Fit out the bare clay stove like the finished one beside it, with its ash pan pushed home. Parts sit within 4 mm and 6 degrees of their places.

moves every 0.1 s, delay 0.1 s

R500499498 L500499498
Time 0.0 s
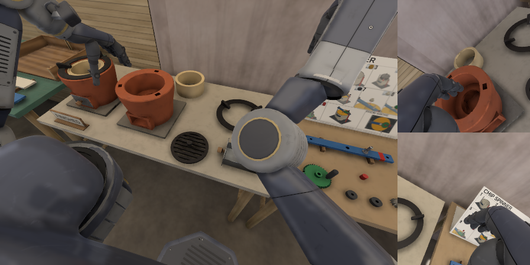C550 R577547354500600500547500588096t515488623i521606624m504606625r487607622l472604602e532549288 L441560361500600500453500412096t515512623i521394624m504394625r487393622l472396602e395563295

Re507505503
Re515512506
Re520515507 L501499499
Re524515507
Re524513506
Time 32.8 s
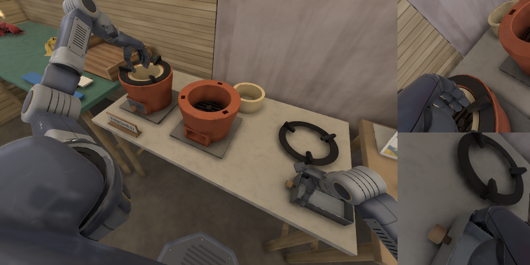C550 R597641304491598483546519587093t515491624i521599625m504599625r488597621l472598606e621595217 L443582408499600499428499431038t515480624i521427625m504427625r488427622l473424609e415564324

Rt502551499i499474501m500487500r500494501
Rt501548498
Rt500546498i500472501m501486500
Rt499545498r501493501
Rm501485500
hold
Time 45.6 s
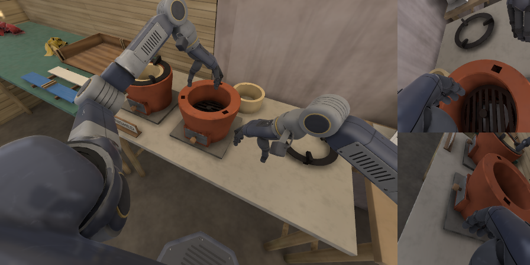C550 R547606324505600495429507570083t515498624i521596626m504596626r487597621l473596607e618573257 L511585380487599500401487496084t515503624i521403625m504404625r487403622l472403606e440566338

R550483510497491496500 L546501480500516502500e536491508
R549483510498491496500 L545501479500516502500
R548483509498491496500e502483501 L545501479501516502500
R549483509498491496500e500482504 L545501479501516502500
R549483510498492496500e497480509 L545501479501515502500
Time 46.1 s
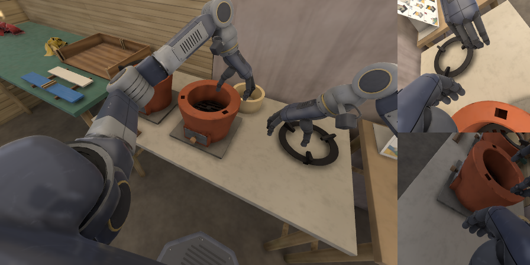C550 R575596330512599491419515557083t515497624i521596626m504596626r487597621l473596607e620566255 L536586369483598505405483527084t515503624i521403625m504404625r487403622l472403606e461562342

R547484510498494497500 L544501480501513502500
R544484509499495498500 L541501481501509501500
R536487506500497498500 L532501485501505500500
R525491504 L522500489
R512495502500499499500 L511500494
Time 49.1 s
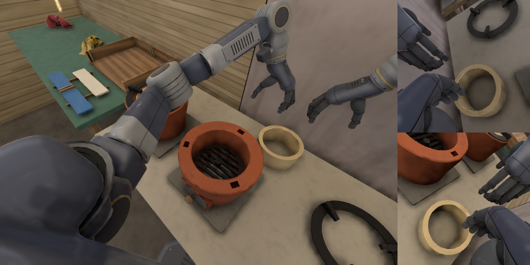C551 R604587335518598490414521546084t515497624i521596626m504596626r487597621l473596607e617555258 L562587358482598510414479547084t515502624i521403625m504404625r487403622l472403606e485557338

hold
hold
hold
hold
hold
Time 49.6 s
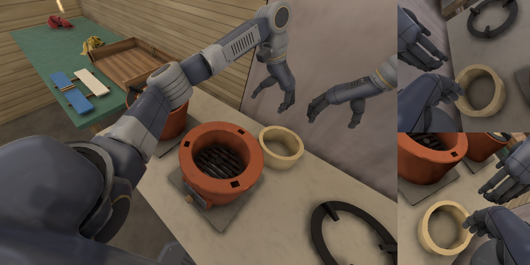C550 R604587336518598490414520546084t515497624i521596626m504596626r487597621l473596607e618555260 L562587358482598510414479547084t515502624i521403625m504404625r487403622l472403606e486557339

hold
R499509497 L499509498
R500522497 L501522498
R502533497500501500500 L502533498
R503539496 L502539497500501500500
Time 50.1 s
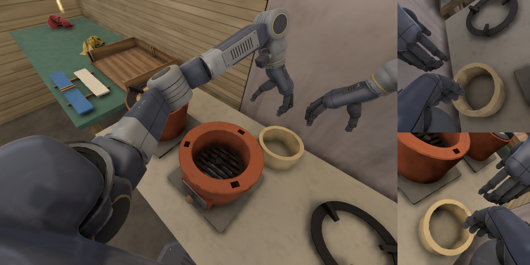C550 R604591336518598490414520546084t515497624i521596626m504596626r487597621l473596607e618559259 L563591358482598510414479547084t515502624i521403625m504404625r487403622l472403606e485560339

R502541496500501500500e502522493 L502541496
R501538496e501519493 L502539497
R500530496500501500500e500515495 L501530498
R500521497 L500520498500501500500
R500510498 L500510498
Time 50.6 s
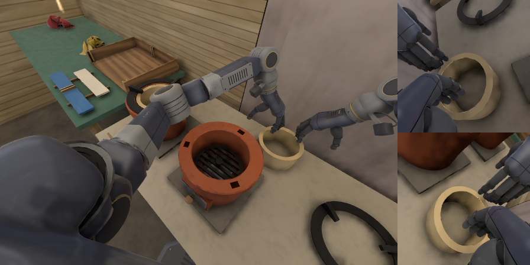C550 R605613334518598490415521548084t515497624i521596626m504596626r487597621l473596607e620570254 L564613357481598510415479547084t515502624i521403625m504404625r487403622l472403606e484572337

hold
R499499499
hold
hold
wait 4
R498509499 L498511499
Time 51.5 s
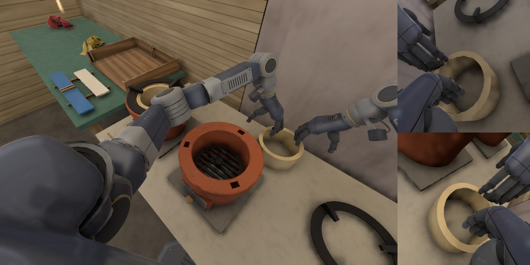C550 R606615333518598490415521548084t515497624i521596626m504596626r487597621l473596607e620572254 L564615357481598510415479548084t515502624i521403625m504404625r487403622l472403606e484574337

R498520499 L498522499
R498528499 L498528500e499510498
R499529500 L499529500
R500525499 L498524500
R501518498 L497518499
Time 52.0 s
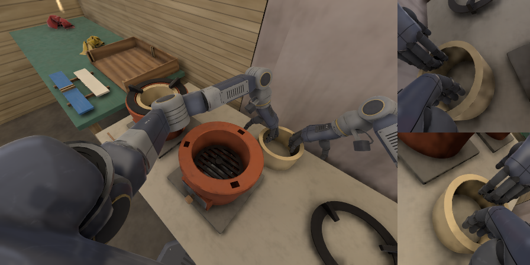C550 R605628333518598489415521548084t515497624i521596626m504596626r487597621l473596607e618577253 L564628357481598510415479548084t515502624i521403625m504404625r487403622l472403606e483578336

R504510496 L493510502
R508504494e502499496 L490504504
R510500493 L489500505
R512499492 L487500506
R513500492 L486500508500499500500
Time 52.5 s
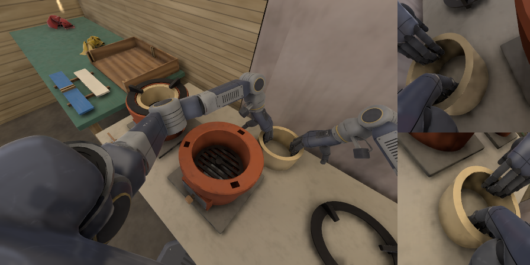C550 R608632332518598490414520547084t515497624i521596626m504596626r487597621l473600605e619580251 L561632358482598510415479549084t515502624i521402625m504404625r488403622l473399604e481582336

R514501492l498496502 L485501509i500503501l499505503
R514501492l498494503 Li501506501m500503500r500503500l498506503
R512501493i501493501m501497500l497492504 Li501509502m500505500r500505500l497507504
Ri501491502m501495500r500495501l497490505 L489501507i501511502m500507500r500506500l497508504
Ri502490502l497489506 Li501513503r500507501l496509505
R511500493i502489502m501494500r500494501l497488506 L489500507i502514503m501509501r500508501l496511506
R511491493i502488502m501494500r500494501l496487506 L489491507i502516503m501509501r500509501l496511506
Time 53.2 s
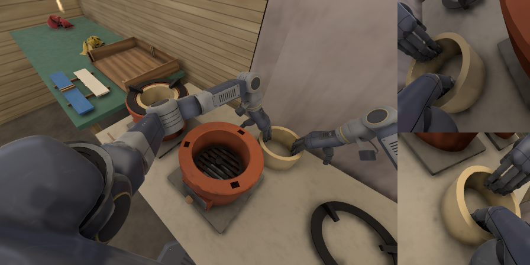C550 R610632331517598492413519546088t515498624i520602624m504600625r487600621l474603603e619580250 L559632359483598510416480550090t515502624i520396623m503399625r487399621l473396602e479582336

R511479494i502487502m501493500r500493501l496487506 L489479508i502517503m501510501r500509501l496513506
R511464494i502486502m501492500l496487506 L489465508i502517502r500509501l497514506
R511453493i502485502r500492501e507475499 L489454507i502518502m501510500r500509501l498515506e496476508
R512447493i502484503m500491500r500491501l497485506e507471500 L489448507i502517502r500508501
R512446494i502484503m500491500l497485506e504472502 L488447508i501517502l498512505
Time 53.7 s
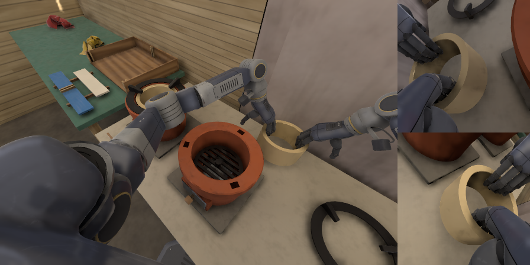C551 R609618330517598491413520545088t515498624i521601624m504599625r487599621l472601604e621573250 L559618358483598510416480551085t515502624i521401625m504403626r488403621l472401605e479575337

R512446494i501483503m500491500r500491501l497484506e502473502 L488447509l497511504
R512446493i501483502m500491500e501472503 L487447509i501517502l497511504
R509447491i502482502r500491501l497484505e501471503 L485447507m499507500r500505501l497511504
R504449489i502482502m500491500l497484505e500472500 L480450505i501518502l497511504
R492460485i502482502l497484505 L469460500
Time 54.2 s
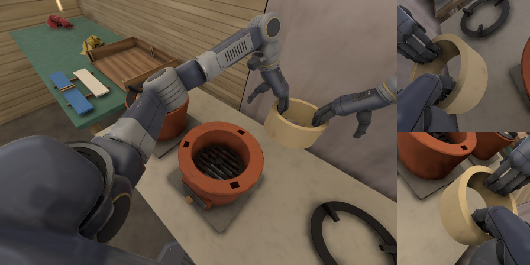C551 R608589330517598491413519545086t515497624i521599625m504597625r487597622l472598606e621558254 L559589358483598511417480552085t515503624i521402625m505404625r488404622l471403606e482560339

R480472480i502482502 L457473494i501518502r499504500
R471485476i502482502 L448486490i501518502m500506499
R465494474i502481502l497485505 L443494487l497510503e450512504
R462498473l497484505e506503488 L441498486i501519502r500503500e444505501
R462499473 L442499485m500505500e439497497
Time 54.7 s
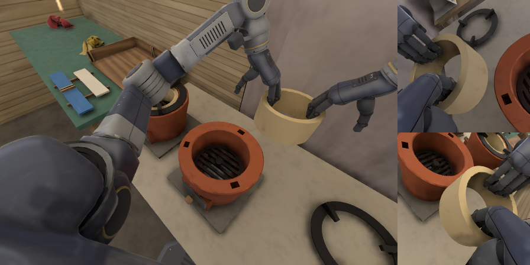C551 R591577323518598491413520545085t515497624i521598625m504596625r487596622l472597606e622554252 L542577350483598511417480551084t515503624i521403625m504405625r487405622l471403606e467558342

R462499473i502481502r501494500l496484505 L442499485e441497492
R462499473l498485504 L442499484m500504500r500502500l496509503e442496488
R462499474i502481502m501494500 L442499484e444495484
R462500474r500495500 L443500484l496509503e444495479
R463500474r500496500l496485504 L444500484i501520501l498509502e447495475
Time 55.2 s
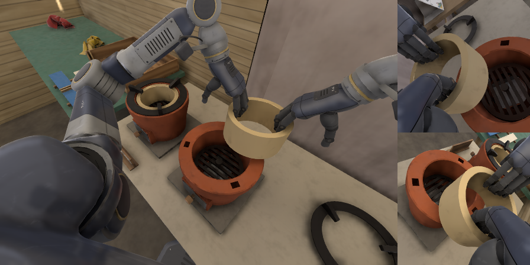C550 R564576311518598491413520545084t515497624i521597625m504595625r488595622l472595607e622554252 L516577339483598511416480551084t515503624i521402625m504405625r488404622l471403606e438556337

R465501475m500495499l496485504 L447500486m500504500r500502501l498509502e451501473
R475503480i501481501r500497500l497485504 L457502489l497508502e461501475
R486504484m500496499l496484504 L468504494r500502501l497509502e470496478
R498503489m500496500l495487503 L480502499m500503501r499501500l497508502e481494485
Rm500497500r499498500l497486504 L488500502i500521501l497508502
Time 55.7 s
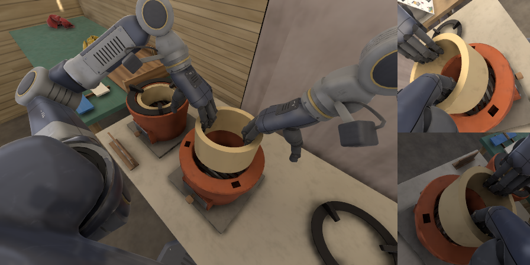C550 R544577303517598491413520546083t515497624i521596625m504595625r488595621l472595607e619551259 L496578330483598511416480551084t515503624i521403625m504404625r488404622l472403606e418554326

Rl498487504 Ll497508502
R509500495r500498501l498487503 Ll498508502
Rm500497501r500498501l499485504 Ll498507502
Ll499507501
Ri502480501m500498501l499487504 Li501522501r500501500l499506501
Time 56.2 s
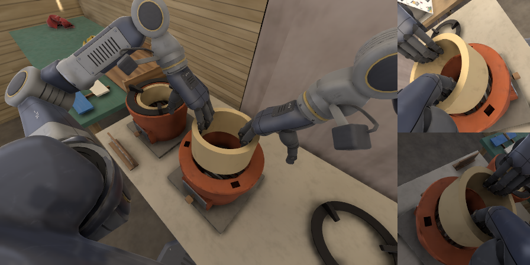C550 R543578302517598490413520546084t515497624i521597625m504595625r488596622l473596606e618551259 L495578329483598510416480551084t515503624i521403625m504404626r487403622l472403606e416554325

Rr500498500l500487504 Ll500507501
Rr500499500l500486504 Ll500503500
Li501524501m500504499r500503500l499508503
R508502495502503498500 L492502503503498500500
R508506494505503496500l499486503 L492505502506498499500i501525502m500505500r500504500l499509504
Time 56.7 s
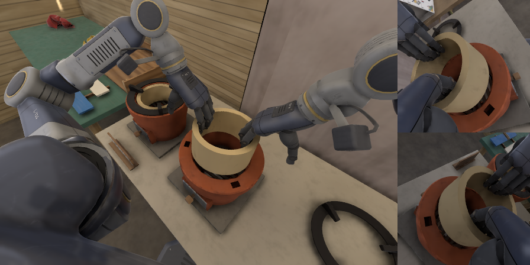C550 R543578302517598490414520546084t515497624i522597625m504596626r488596622l475595607e618552259 L495578330483598510415480550086t515503624i521401625m504402625r487401621l473402604e416554324

R508509493507502495500i500479502r499499500 L491508501507498498500r500505500
R508512493506502496500 L491511502506498498500i501526501m500506500r500505501
R508514494504503497500i499479501m499499499r499499500l499486504 L492513503505498499500l499510504
R508515496l499487504 L493515503i500527501r500505501
R509519496i499478501 L492519504m499506501
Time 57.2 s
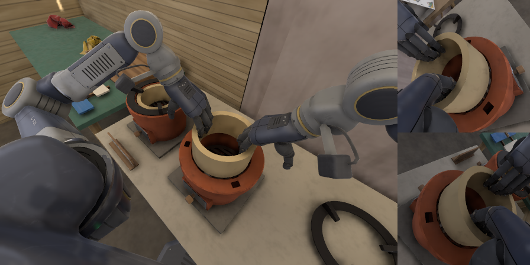C550 R543583302522598499415519548085t515497624i522598625m504596626r487597622l476595606e620553257 L495583329488597519414480548085t515503624i521402625m504403625r488402621l474402605e412559322

R509524496500502499500l499485504 L492524504i500527501r500505501l499508503e492514491
R509528495 L492528503e492515490
R508530495i499478501m501498500 L492529504e493517490
R509527495 L492527504i500527501
R509522495m501498501r500498500 L492522504i500528501l499508502
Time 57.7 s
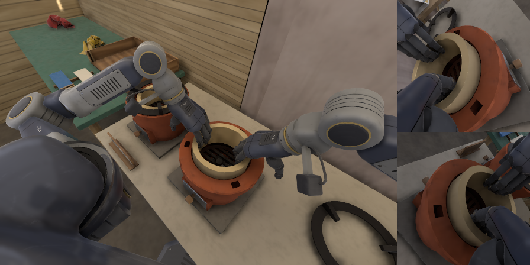C550 R543597302522597499415520548084t515497624i522597625m503596625r487597622l475595607e621561255 L495597329488597519414480548085t515503624i521402625m504404625r488403622l473403606e410567318

R508517496i499477501 L493516504m500505500
R508512496e503505492 L493511504r499505500l499507502
R505507498m500499500r501499500e503501495 L496507502l499510503
R500503501 L502503499i500527500l499507502
R495503505l498487503 L507502497r500502500l499510503
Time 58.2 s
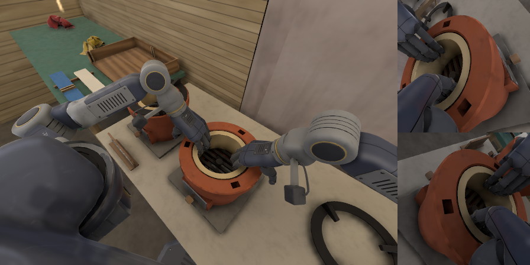C550 R543605302522598500415519548083t515497624i521595626m504595626r487596621l476593607e621566255 L496606329489597519414481547082t515503624i521405626m504406625r487405622l474406606e410573317

R493502507m500501500r500501500 L509501496i500521499m500498500r500498500
R495501504i500490500l498495501 L507501496i500514499m500496500r500496500l500501501
R498500501i500497500m500501500l498499500 Li500507500m500496500l500491498
Ri500502500l499500500 Li500501500l500490498
Ri500505500l500501500 Li500496501r501499500l499492498
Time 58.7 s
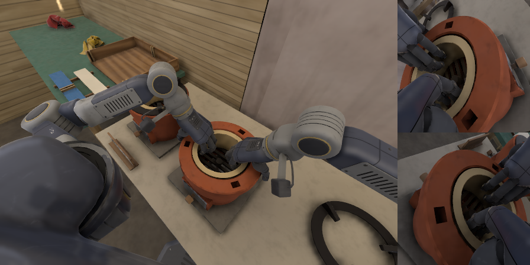C550 R539606305523597499416520550076t515497624i521580627m504596626r488597622l475581610e618565259 L499606327487597520414479546074t515502624i521423626m504405626r487404622l473411608e413573320

Ri500508500l501502499 Li500493500
Ri501511499l501502499 L500499499i500490500
Ri500511499l499509498 Li500487499l500499500
R501500498l498511498 Li500489499
Rl498509498
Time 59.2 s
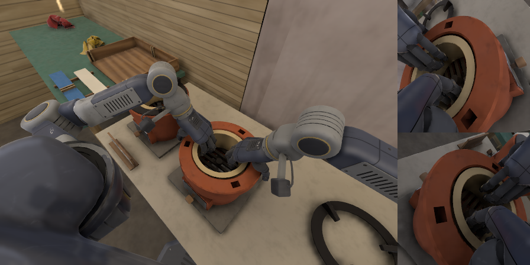C550 R539606305523597499416520550082t515497624i521592626m504596625r488597622l475586609e618565259 L499606327487597520414479546080t515502624i521411627m504404625r488403622l472403606e413572320

hold
Rl499503499
Li499499500
R500496499 L500496499
R500486499l499501500 L500485499e502488504
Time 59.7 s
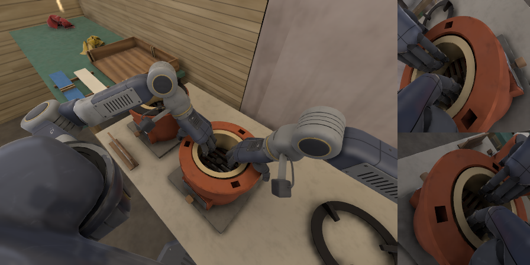C550 R540606304523597499416520550084t515497624i521596626m504596625r488597622l473596606e618565259 L499606327487597520414479546084t515502624i521404626m504404625r488403622l473404607e413572320

R500474499 L500472499e504481507
R500463499 L500460498e505477509
R501457498 L502453497e508472511
R505458497500499500500 L507456494500499500500e511470512
R512464497500498500500e500491499 L514464489499497501500e516471513
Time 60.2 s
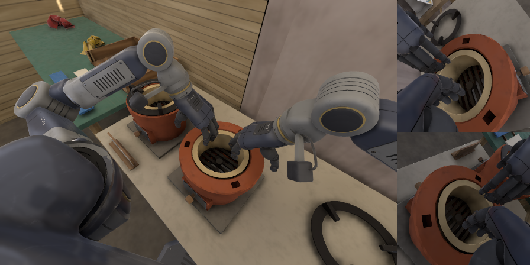C550 R540588304523597499416520550084t515497624i521596626m504596625r488597622l472597606e618557261 L500587327487597520414479546084t515503624i521404626m504404625r488403622l473404607e415562324

R524476494499496500500e509496486 L524476481499495501500e523473516
R535490491498493501500e516503475 L532487475499493501500e527476517
R543501490498490501500e517515470 L538497470498490501500
R546509490498489501500e515522470 L541505468498488501500e542489521
R545516489498488500500e513524469 L541510468498487500500
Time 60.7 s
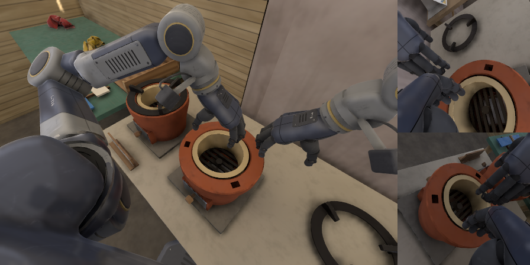C550 R557581301522598500410520538084t515497624i521596626m504596625r488597622l472597606e623557251 L516579315483597515409478534084t515503624i521404626m504404625r488403622l473404607e428547332

R544519490498487500500e509523472 L540513469498487500500
R542520490498487500500e506521475 L538515468498488500500
R541521490497487500500e505515476 L538517468497488499500
R541522490497487500500e506503474 L538518470497487499500
R541523491498487500500e505499476 L538519470498487500500
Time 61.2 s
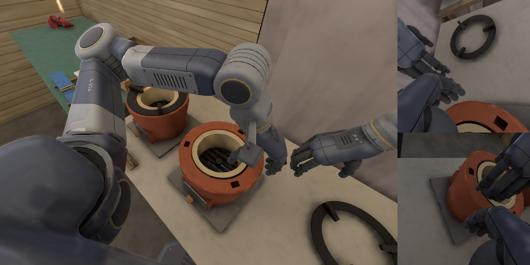C550 R581592296520598501403520514084t515497624i521596626m504596625r488597622l472597606e628569236 L538587297479598506403479513084t515503624i521404626m504404625r488403622l473404607e454538339

R541523491498488499500e504495480 L538519470498487499500
R541523491498488499500e504488483 L538519470498487499500
R541523491498487499500e503489487 L537520471498487499500
R540523491498487499500e502488491 L537521471498487499500
R539523491498487499500e501491496 L536523472497487499500
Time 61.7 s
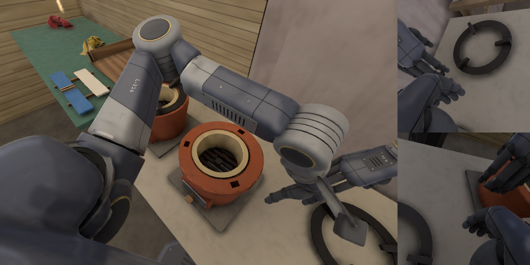C550 R605606291520598501403520489084t515497624i521596626m504596625r488597622l472597606e630565224 L559598280479598497403478489084t515503624i521404626m504404625r488403622l473404607e485534335

R540522491498487499500e501494499 L535525473497487499500e546517481
R540523491498487499500e501490502 L533527473498487498500e543519478
R540522491498488499500e500492503 L531530475498488498500
R538521491499490499500 L528533478499491499500
R535520492499493499500 L522535482499493499500
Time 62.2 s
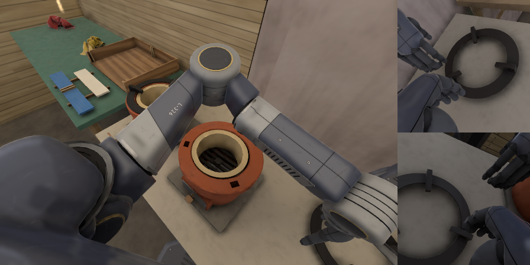C550 R628619286520598502408520466084t515497624i521596626m504596625r488597622l472597606e630561223 L579613265482598488408479468084t515502624i521404626m504404625r488403622l473404607e511541323

R528516494499496499500 L513530489
R519511496500498499500 L505523495500498499500
R508504498 L500512498
hold
hold
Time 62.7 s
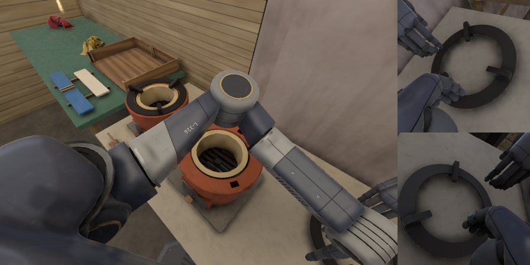C550 R639626284521598503410520461084t515497624i521596626m504596625r488597622l472597606e630564225 L584626260483598487409479463084t515502624i521404626m504404625r488403622l473404607e519551317

L499499500
hold
hold
R498499500
R497499501 L498499501
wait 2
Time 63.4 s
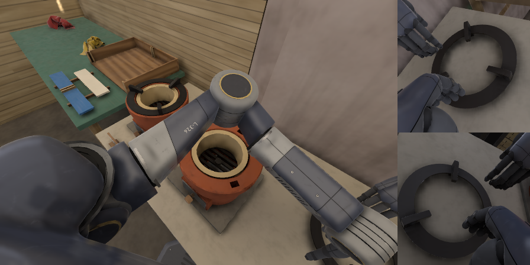C550 R639626284521598503410521461084t515497624i521596626m504596625r488597622l472597606e630564225 L584626261483598487409479463084t515502624i521404626m504404625r488403622l473404607e519551317

hold
B499499500
B497490499
B494478498
B491471497
B491473497
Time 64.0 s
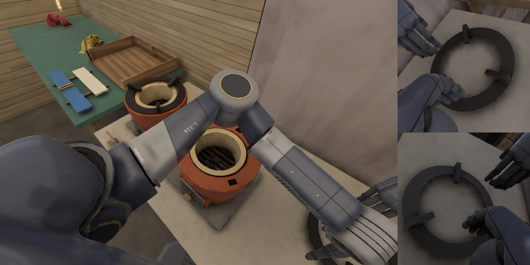C551 R640625283522598502410521461084t515497624i521596626m504596625r488597622l472597606e632564223 L585625260484598486409479463084t515502624i521404626m504404625r488403622l473404607e521551316

B495484498
hold
hold
hold
hold
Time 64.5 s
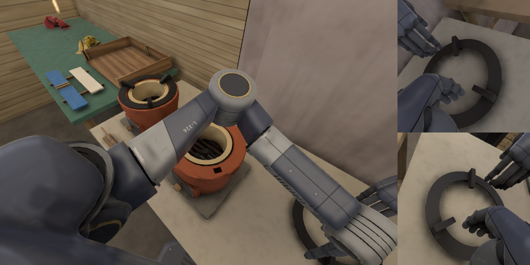C550 R639626285521598503410520461084t515497624i521596626m504596625r488597621l472597606e630564226 L584626261483598486409479463084t515502624i521404626m504404625r488403622l473404607e518551318

hold
hold
hold
hold
hold
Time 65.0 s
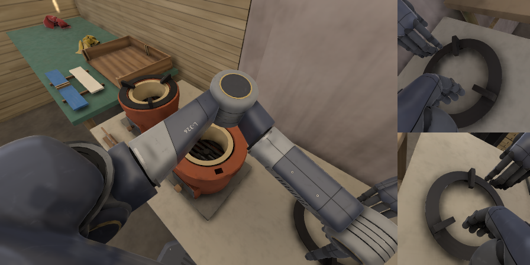C550 R639626284521598503410520461084t515497624i521596626m504596625r488597622l472597606e630564225 L584626261483598487409479463084t515502624i521404626m504404625r488403622l473404607e519551317

R499510499 L499511499
R500522498 L499523499
R500529499 L499529500
R499528500 L499529499e504514497
R500521501e498508506 L497522499
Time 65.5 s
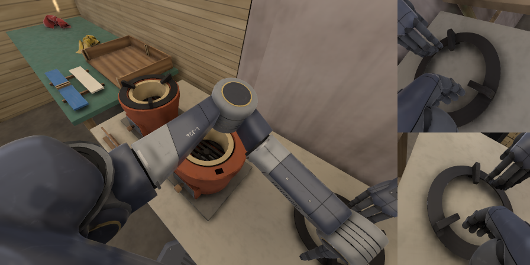C550 R639634284521598503410520461084t515497624i521596626m504596625r488597622l472597606e629568226 L584634261483598486409479463084t515502624i521404626m504404625r488403622l473404607e520556317

R502513501 L496513498
R505505502 L492506496
R509501503 L488502495
R511499505 L487499496
R510498505 L487499495
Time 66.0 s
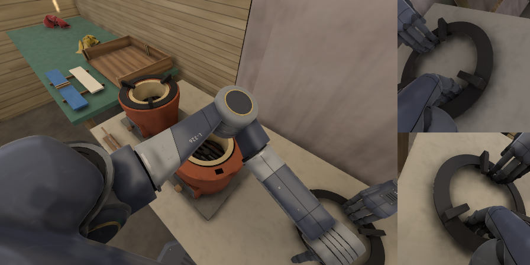C550 R642641285521598503410520461084t515497624i521596626m504596625r488597622l472597606e628571229 L581641259483598487409479463084t515502624i521404626m504404625r488403622l473403606e520559316

R507498503 L490500496i500503500
Ri500493501 Li500507501r499505500
Ri500490502r499494501 Li500510502l499500500
Ri500489502r499493501 Li500511502r499508501
R503497501i500487503m500498500r499492501 L495498497i500513502m500503500r500509501l498500500
R503489501i501486503m500497500r500491502l500498501 L495490497i500514502r500510501
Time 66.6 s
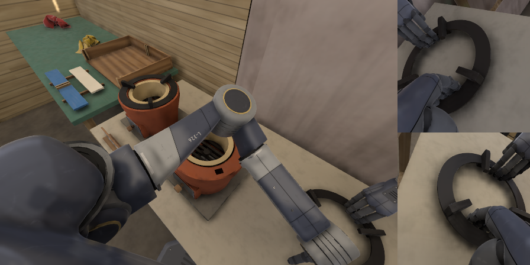C550 R644641286520598503410519460088t515497624i521603624m504598625r487602621l472598606e628571231 L579641259484598487409480463088t515502624i521397624m504402625r488398620l473403606e520559317

R503478501i501485503r500490502 L494480496i500515503
R503464500i501484503r500489502e502493501 L493467496499501500500i500515503m501503500r500511502l499498499e496481504
R502454498500503499500i500482503r500489501e504477497 L491458498499502500500i500516503e493475507
R501451496500506499500i500481503m500497500r500488501e504469494 L488454502500504500500i500517503r500512502l499497499e487475511
R499451495500508499500i500481502r500488501l499501500e503473492 L484454506500507501500i500517502e482475514
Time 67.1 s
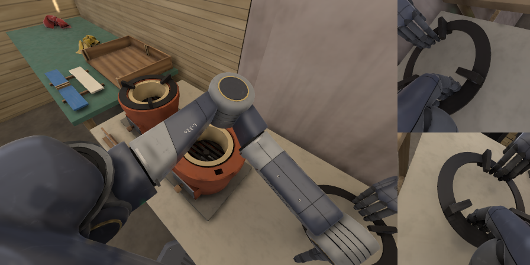C550 R643629286520598502410519461087t515497624i521602624m504597625r487600621l472596606e629566229 L579628260484598487409480464086t515502624i521399624m504404625r488400621l472404607e517552319

R496452495501510499500i500481502e502470490 L480454512500510501500i500518502m500502500r500512501l499497498e475476518
R493453494501512499500i500480502r500488501e500465488 L475456516500512501500i500518502r499513501e468480522
R488456494500513499500e499466488 L470459520500512501500i501518502e462482522
R484460496500513499500i500480502l500502499e498474489 L467463522500513501500i501518502l500495498e458485522
R480465498500513499500r500489501e498486490 L464467525500513501500i500519502r500512501l501499500e454490522
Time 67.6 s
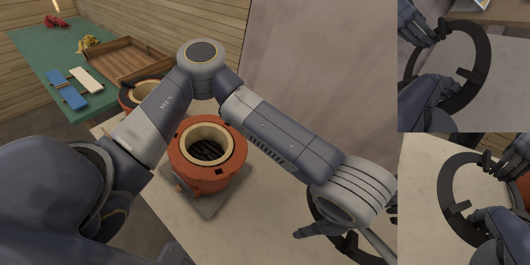C550 R638605283521598499405520478085t515497624i521599625m504595625r487598621l472596607e630548222 L570604269482598490404480481085t515502624i521401625m504405625r487402621l471401605e502540329

R476469499500513499500i500479502e500497491 L462471527500512501500i500519502m499500500r500512501l501502501e451495520
R473474500500513499500m499500499r500488501l500503499 L459476529500512501500r500512501l501504502e448501518
R470478501500514500500i500479502e500500495 L457480531500512501500i500519502m500499500e446505515
R467482503500514500500i500478502m500501500 L456485532501512501500i500520502l500502501e445510512
R466487503499513499500r500489500e500502498 L456489533501512501500r500512501l500502501e446515508
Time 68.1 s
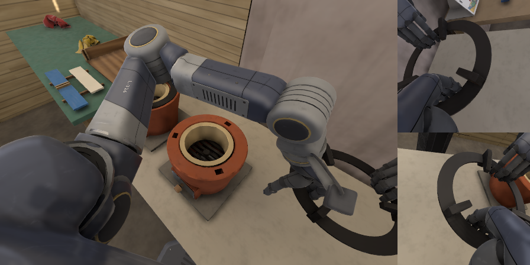C550 R622590284520598494402520500084t515497624i521598625m503595625r487597622l472598606e629545216 L553590285480598494402480503084t515502624i521402625m504405625r487403622l472401605e476538339

R465490503499513499500i500478502 L455492535500513501500i500520502m500499500l500502501e447518503
R463493504500514500500e501504501 L455494536500513501500l500502501e447520499
R461496504500514499500i500478502 L455497536501512501500i500521502e450521496
R460498504500514499500i500478502l499499501e500501505 L455499537501512502500e454523494
R459498504500514499500e500503508 L456499538501513502500i500521502e459520492
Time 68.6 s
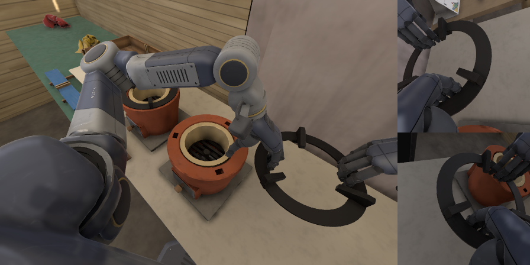C550 R599586287518598489405520522084t515497624i521597625m504596625r487596621l472599605e630545216 L533586304480598499405481526085t515502624i521402625m504404625r487403622l472403606e449548340

R458498504500514500500i500477502e501509513 L456499538501513501500r500512500e463518488
R456498505500514500500r500491501l500499500e500506518 L457499539501513501500i500522502e467517488
R455499505500514499500 L457499540500513501500e472514488
R454500505500514499500e497497524 L458500540500512501500i500522501e477511489
R454500505500514500500e495501530 L459499539501512501500e479505491
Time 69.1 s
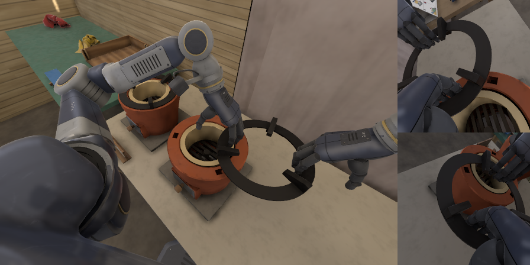C550 R572586291515598485413520545084t515497624i521597625m504596625r487596622l473596607e629545226 L513586324480598504415480549084t515502624i521403625m504404625r488404621l472403606e431558335

R454500505500513500500i500477501 L460499538501512501500r500510501e479492489
R455500506500512499500i501476501r500491501 L460500537501511501500e480482488
R456501507500510499500l499503499 L459500534501508501500e480483487
R460502508500508500500 L459500531501506501500e481481486
R470504507500505500500i500477501r500492500l498504498 L465501525e485484488
